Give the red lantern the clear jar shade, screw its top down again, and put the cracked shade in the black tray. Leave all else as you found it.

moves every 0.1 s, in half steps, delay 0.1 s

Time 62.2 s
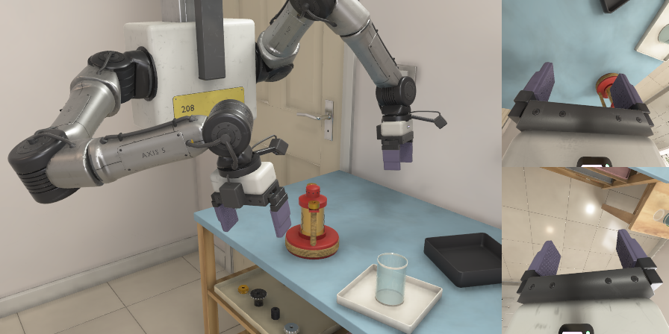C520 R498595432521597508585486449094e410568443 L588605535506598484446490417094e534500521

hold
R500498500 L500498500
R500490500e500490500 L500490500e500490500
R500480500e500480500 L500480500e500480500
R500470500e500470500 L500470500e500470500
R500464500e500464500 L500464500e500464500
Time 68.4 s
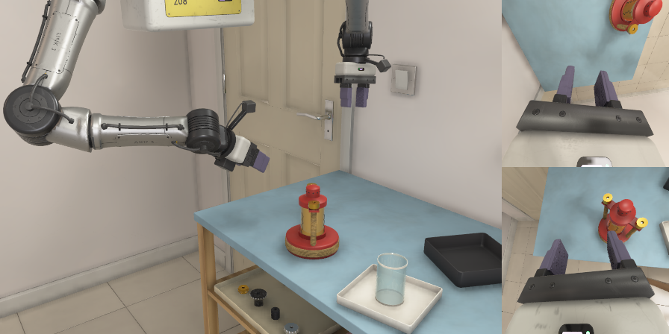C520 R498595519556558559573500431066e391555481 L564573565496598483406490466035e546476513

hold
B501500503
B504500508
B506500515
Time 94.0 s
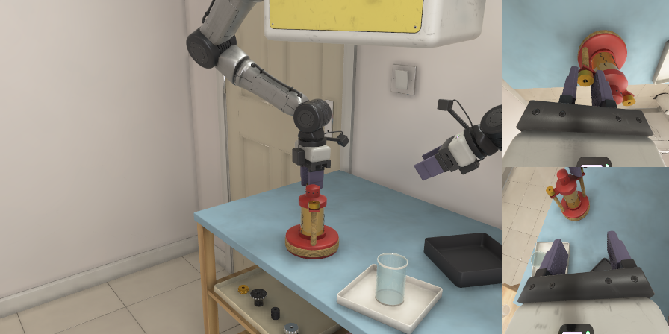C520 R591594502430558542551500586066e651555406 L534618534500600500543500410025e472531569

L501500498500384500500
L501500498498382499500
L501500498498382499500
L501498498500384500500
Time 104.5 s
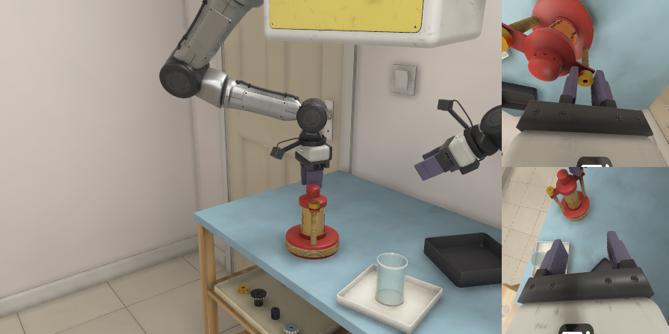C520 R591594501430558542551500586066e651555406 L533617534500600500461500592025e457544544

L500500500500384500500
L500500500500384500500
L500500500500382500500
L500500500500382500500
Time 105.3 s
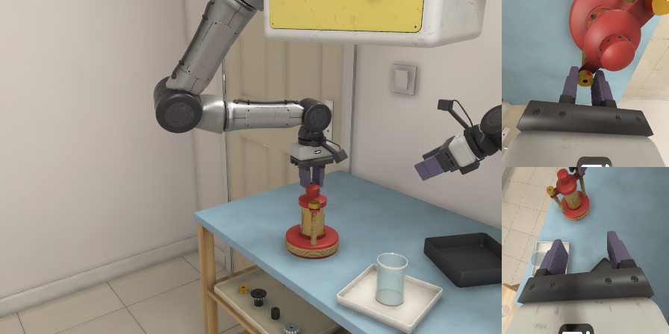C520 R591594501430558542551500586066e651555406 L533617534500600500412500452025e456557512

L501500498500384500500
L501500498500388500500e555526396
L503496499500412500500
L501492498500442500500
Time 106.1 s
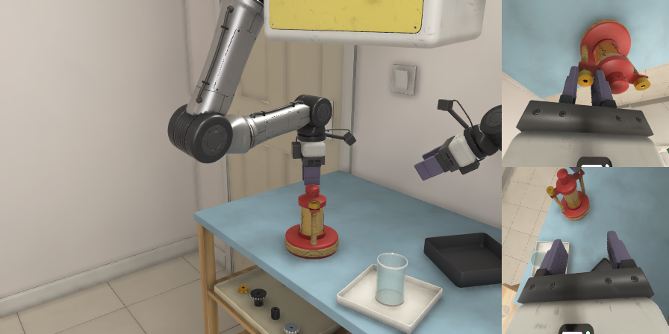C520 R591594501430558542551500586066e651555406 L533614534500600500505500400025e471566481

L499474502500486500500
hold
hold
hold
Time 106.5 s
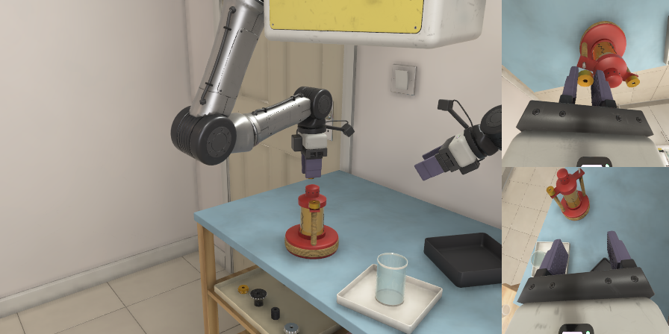C520 R591594501430558542551500586066e651555406 L533609534500600500514500401025e473566479

L507476511
L513456524
L528464554
L538492579e548528576
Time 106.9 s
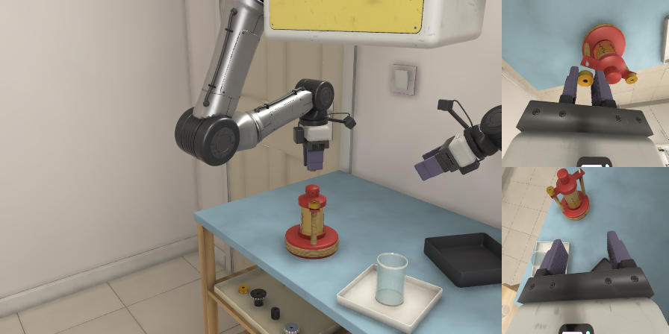C520 R591594501430558542551500586066e651555406 L535604537501600500514500401025e475567481

L542528582e548524576
L535558569e538514555
L522588541e526508528
L510602520e516504510
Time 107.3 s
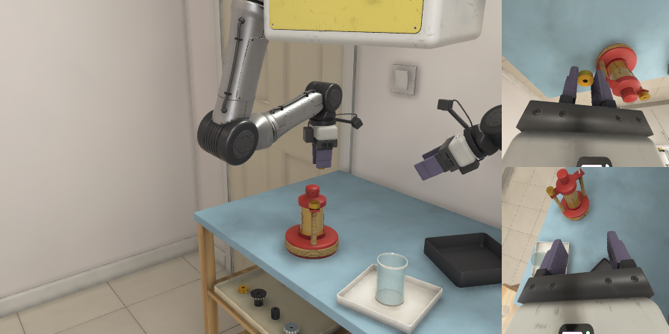C520 R591594502430558542551500586066e651555406 L543612553500600499514499401025e484572495

L502610505e511502498
L501610498e513502498
L501604498e516504501
L499594497e518504504
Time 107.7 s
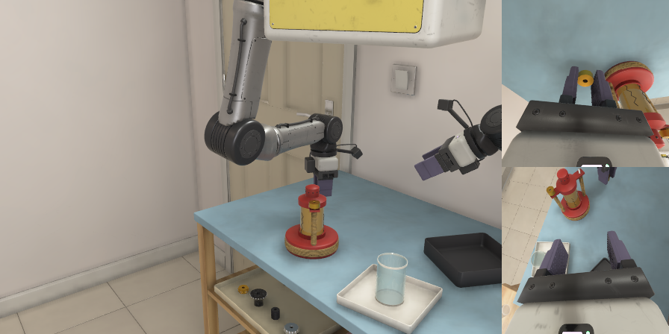C520 R591594502430558542551500586066e651555406 L544634555500600499514499401025e488573497

L499576497e515504505
L499554497e513502506
L499536497e509502505
L499524497
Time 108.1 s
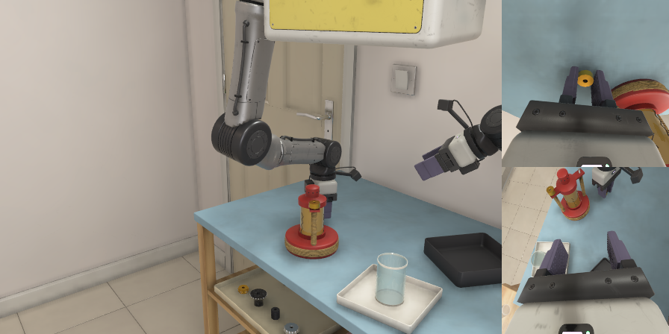C520 R591594501430558542551500586066e651555406 L544648554500600500514500401025e491574498

L500514500
hold
hold
L500502500500500500510
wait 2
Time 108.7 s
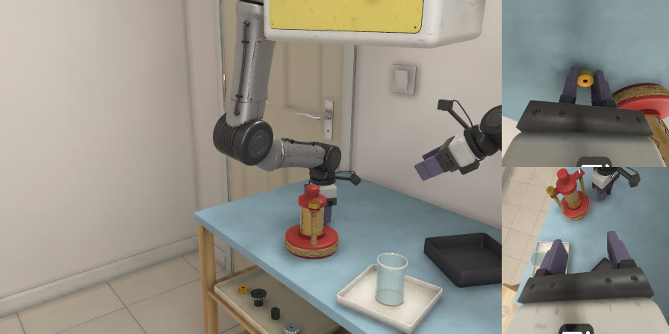C520 R591594501430558542551500586066e651555406 L544650554500600500514500401025e492574498

hold
L500496500
L500472500
L500444500
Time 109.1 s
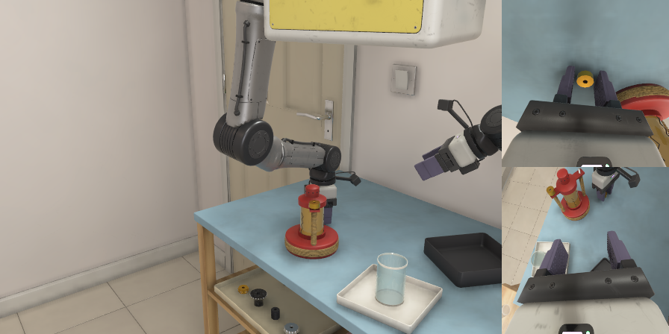C520 R591594502430558542551500586066e651555406 L544650554500600500514500401035e492574498

L499418502500502500500
L499404502500504500500e472494495
L500394500500514500500e468494506
L498394499499522502500e467492516
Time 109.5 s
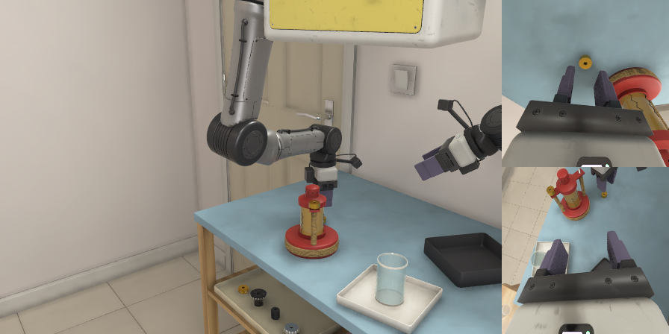C520 R591594501430558542551500586066e651555406 L544635554501600500513500401035e488573496

L501404498499530502500
L500416500500534500500
L498428493500538500500
L496438486499538502500
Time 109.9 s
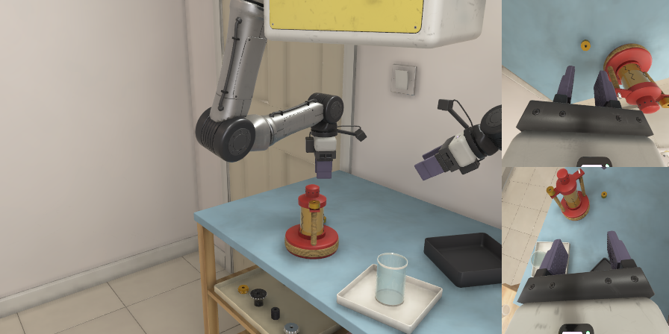C520 R591594502430558542551500586066e651555406 L544615554500600501493501400035e482571500

L495450473497536501500
L491460459498536499500e459484509
L483476433498536499500
L478488416500536500500
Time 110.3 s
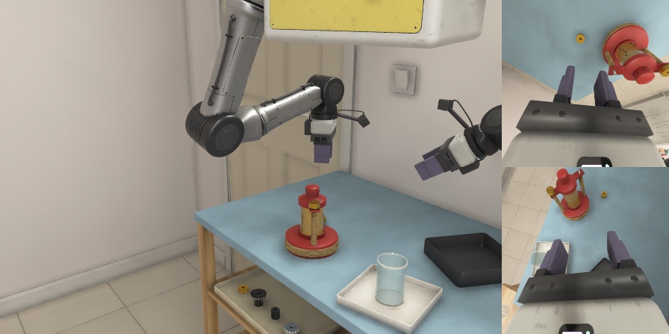C520 R591594502430558542551500586066e651555406 L543604549500600500468500405035e475569503

L477500401500536500500
L476504399500536500500e441470463
L474506396500534500500e442468465
L476506397500534500500e448466467
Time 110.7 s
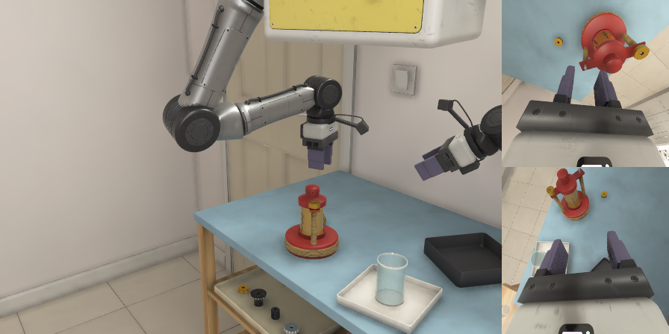C520 R591594501430558542551500586066e651555406 L538603530500600500444500417035e463563496

L478506397498534499500e454466467
L479506408498538499500e458468481
L486504442500564500500e467478535
L495502479500596500500e480486590
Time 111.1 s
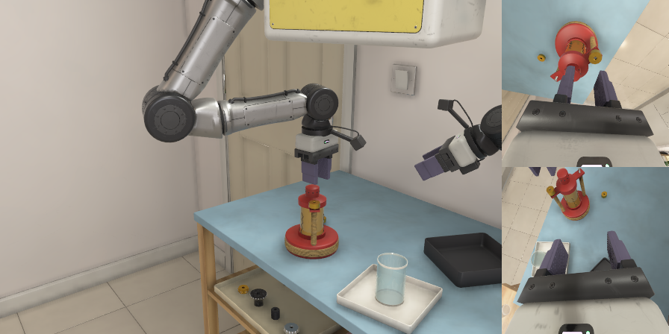C520 R591594501430558542551500586066e651555406 L533604509500600500425500434035e453557491

L501502503500612500500e491490619
L501504504499616502500
L499504502499618502500
L499502502498616499500
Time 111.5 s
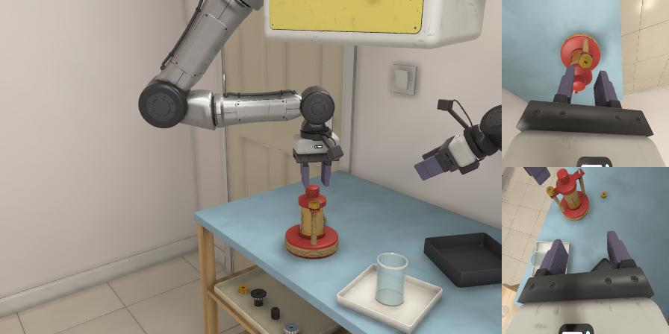C520 R591594502430558542551500586066e651555406 L532605506500600501400500502035e451554511

L499502502498616499500
L500502500500616500500
L502502501500616500500
L502502501500616500500
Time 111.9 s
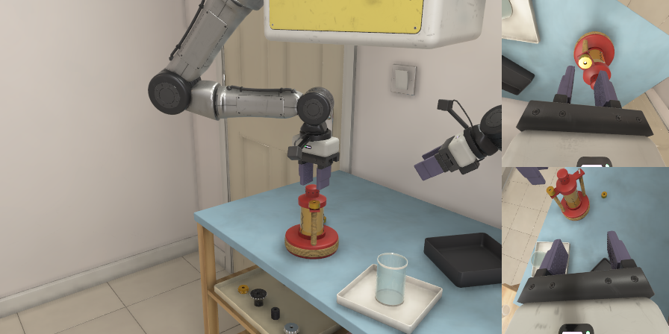C520 R591594502430558542551500586066e651555406 L532605506500600500434500575035e454551529

L499502502500616500500e532482568
L500502500500616500500
L500502500499616502500
L500504500499616502500
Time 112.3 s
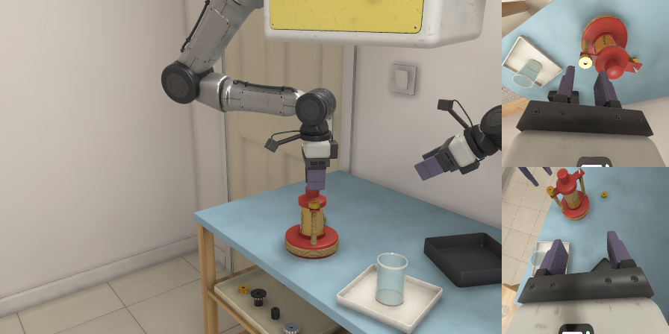C520 R591594502430558542551500586066e651555406 L532606507500600501512499599035e460547543

L500504500500616500500
L500502500500616500500
L500502500500616500500
L502502501500616500500
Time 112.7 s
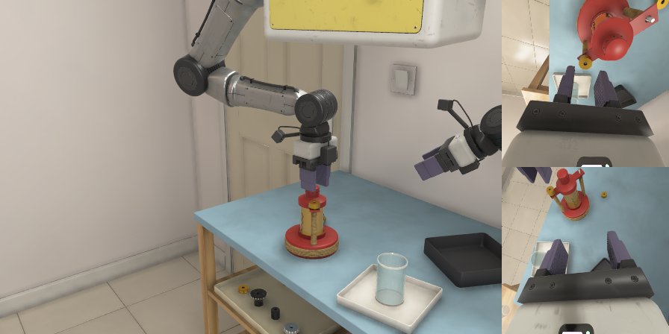C520 R591594502430558542551500586066e651555406 L532606506500600500581500558035e466545552

L500502500500616500500
L500502500499616502500
L500502500499616502500
L500502500500616500500
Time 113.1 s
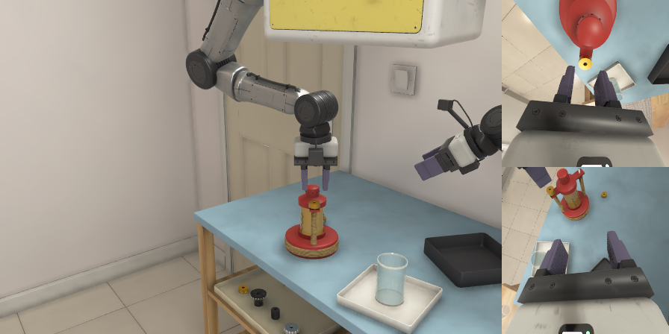C520 R591594501430558542551500586066e651555406 L532607506500600500598500479035e473542560

L500502500500618500500e544482538
L500502500500618500500
L502502501500616500500
L500502500500616500500
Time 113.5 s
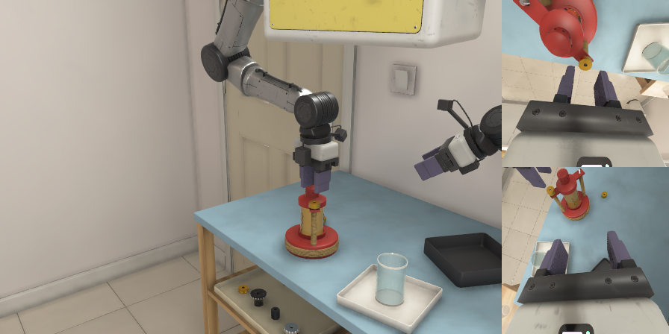C520 R591594502430558542551500586066e651555406 L532607507500600501550500413035e482539567

L500502500499612502500
L500502500499602502500
L500502500500564500500
hold
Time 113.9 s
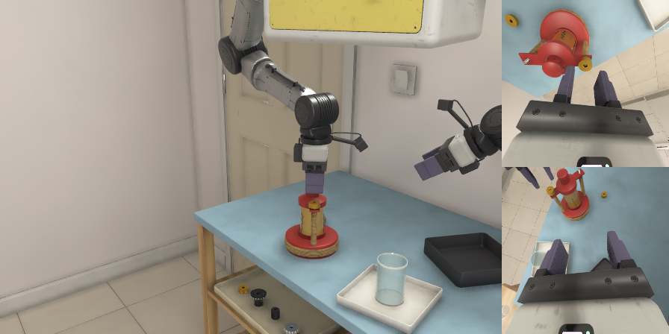C520 R591594502430558542551500586066e651555406 L532608507500600500474500404035e493535573

hold
hold
L502522501
L500544500
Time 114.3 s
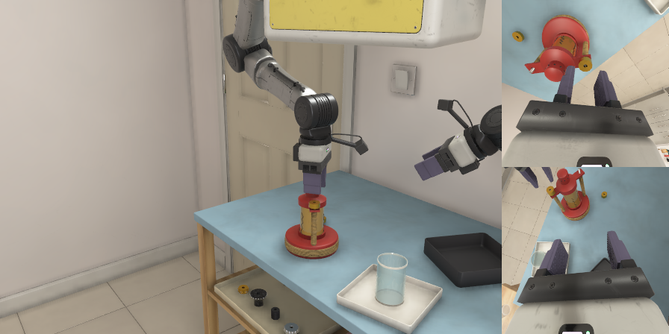C520 R591594502430558542551500586066e651555406 L532608507500600501463501407035e494535574

L500548500
L500536500
L500520500
hold
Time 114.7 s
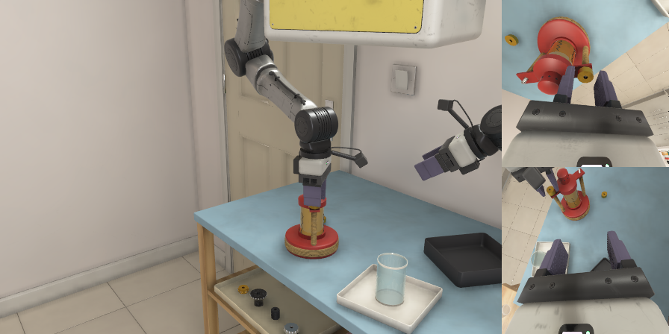C520 R591594501430558542551500586066e651555406 L532616507500600501464501407035e495538572

L500500500
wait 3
L500500500500502500492
hold
hold
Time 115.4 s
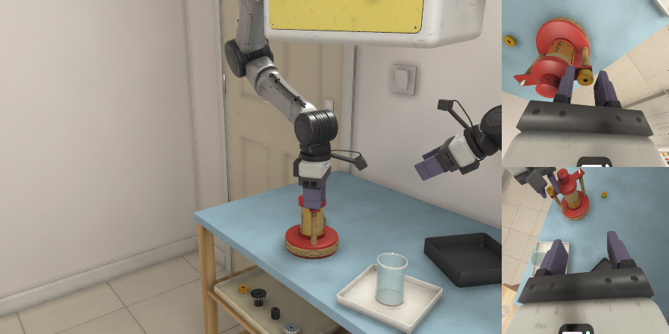C520 R591594501430558542551500586066e651555406 L532617507500600500463501407035e495538571

hold
hold
L500500500500500500492
hold
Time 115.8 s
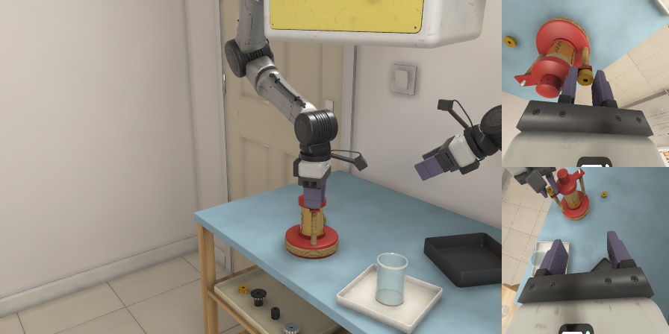C520 R591594501430558542551500586066e651555406 L532617507500600500463501407027e495538571

hold
L500500500500474500500
L500500500498430499492
L500500500498396499500
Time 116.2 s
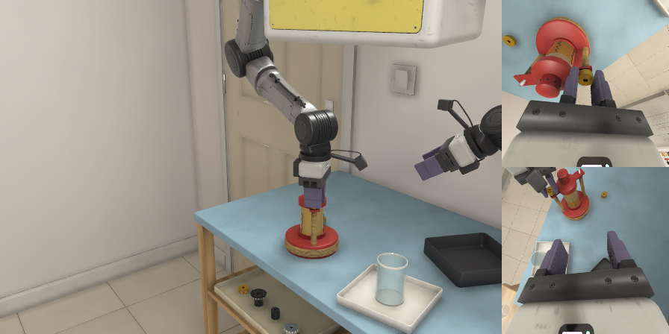C520 R591594502430558542551500586066e651555406 L532617507500600500468501405024e494538571

L500500500500384500500
L500500500500384500500
L500500500500384500500
L500500500500384500500
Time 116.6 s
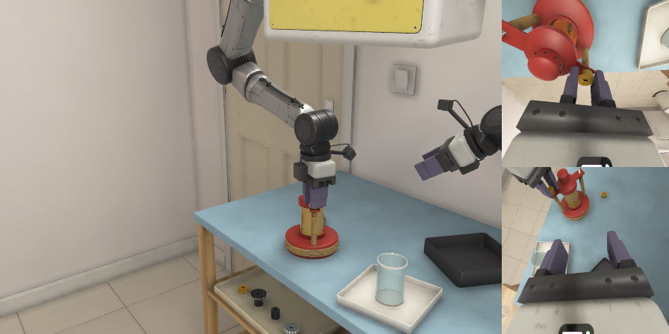C520 R591594501430558542551500586066e651555406 L532617507500600500544500410023e483542565

L500500500500384500500
L500500500500384500500
L500500500500384500500
L500500500500384500500
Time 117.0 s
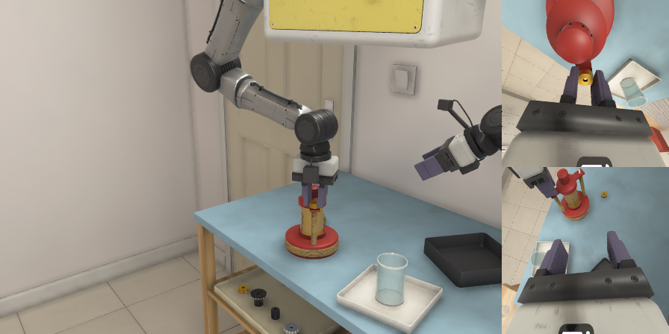C520 R591594501430558542551500586066e651555406 L532617507500600500596500472023e474545557

L500500500500382500500
L500500500500382500500e469512462
L500500500500384500500
L500500500500384500500
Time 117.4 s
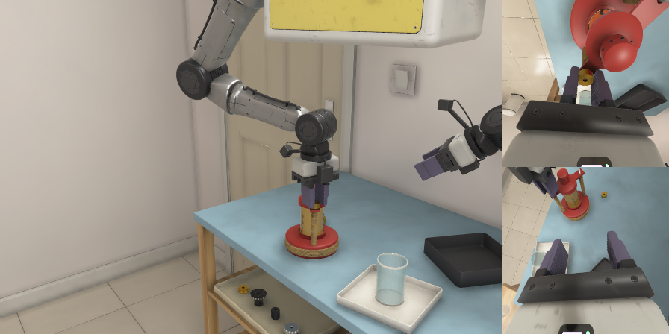C520 R591594501430558542551500586066e651555406 L532617507500600500585500553023e466548549

L500500500500384500500
L500500500500384500500
L500500500500384500500
L500500500500382500500
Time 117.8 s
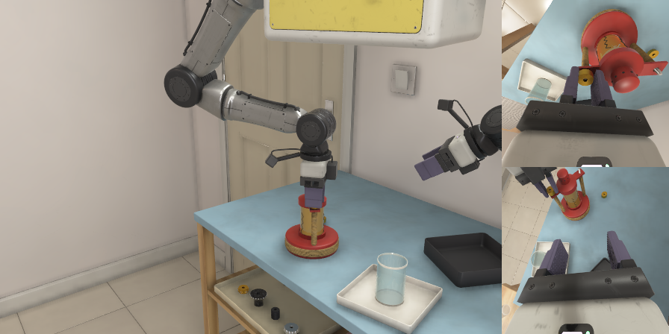C520 R591594501430558542551500586066e651555406 L532617507500600500518500598023e460550539

L500500500500384500500
L500500500500384500500e477512431
L500500500500384500500
L500500500500384500500
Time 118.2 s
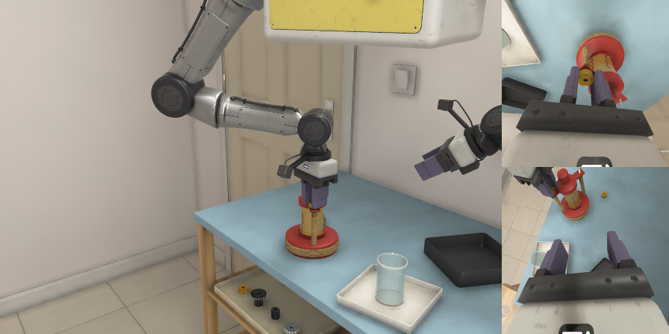C520 R591594501430558542551500586066e651555406 L532617507500600500439500579023e455553525

L500500500500384500500
L500500500500384500500
L500500500500384500500e501510392
L500500500500384500500
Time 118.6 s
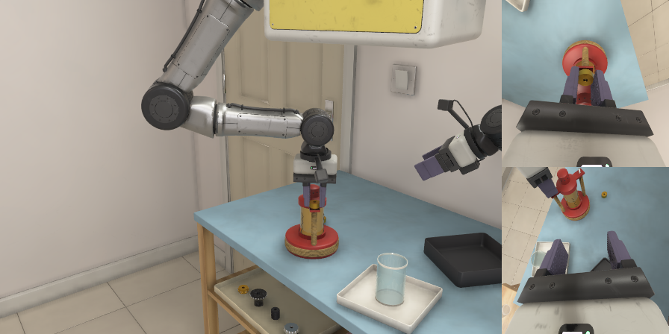C520 R591594501430558542551500586066e651555406 L532617507500600500400500509023e452556505

L500500500500384500500
L500500500500384500500e534504376
L500500500500384500500
L500500500500384500500e559498378
